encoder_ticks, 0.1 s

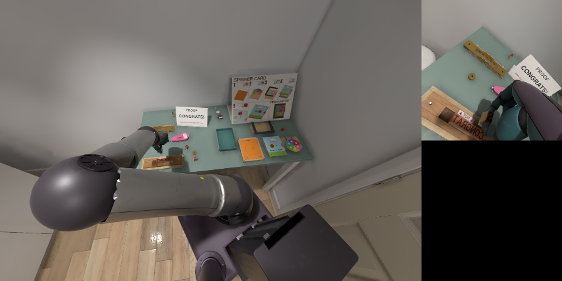R joints -70 45 -58 117 46 21 10, 477 127 130, -13 6 -99, 90 -41 -15, 7, tips 15 31 124, 15 61 126, 7 45 63, -10 42 56, -22 42 51. Torso joints 720. Base. Head -32 56. Camera 2 118 794, 47 -30 -83, -53 -85 0
1251,2565,1387,3380,2577,2283,2166,7,15,31,124,15,61,126,7,45,63,-10,42,56,-22,42,51,720,0,0,2048,1681,2684

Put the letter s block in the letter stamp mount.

1215,2652,1392,3307,2601,2337,2250,0,16,42,121,17,50,122,7,45,63,-11,42,56,-21,41,51,720,0,0,2048,1682,2684
